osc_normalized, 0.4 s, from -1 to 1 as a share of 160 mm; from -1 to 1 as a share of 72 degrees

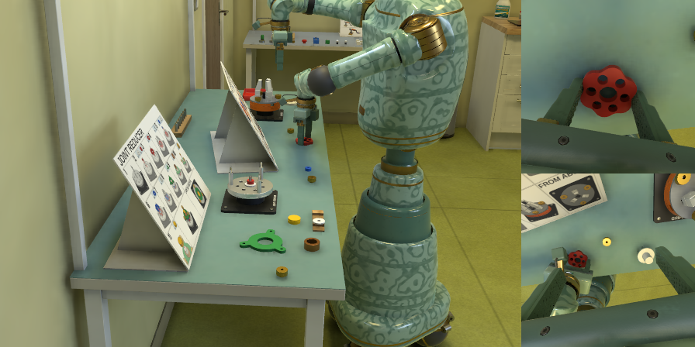R 398 -241 1079, 0 -1 -100, -9 -100 1, 110. L 318 -113 834, 0 0 -100, -53 -85 0, 60. Base. Camera 727 1929 1538, -11 -92 -37, -99 12 2

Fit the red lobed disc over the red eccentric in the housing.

[0.000, 0.000, 0.000, 0.000, 0.000, 0.000, -1.00, 0.039, 0.162, 0.351, -0.003, 0.001, 0.006, 0.10, 0.000, 0.000, 0.000]
